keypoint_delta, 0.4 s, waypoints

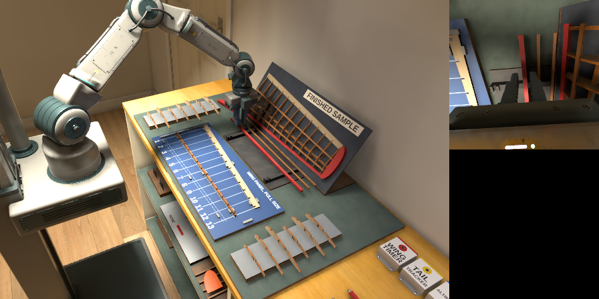R 70 740 1110, 0 100 0, 88 0 47, 18. Base. Camera 801, 1 62 79, 100 -2 0

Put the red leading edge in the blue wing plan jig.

R566507374 B500500500
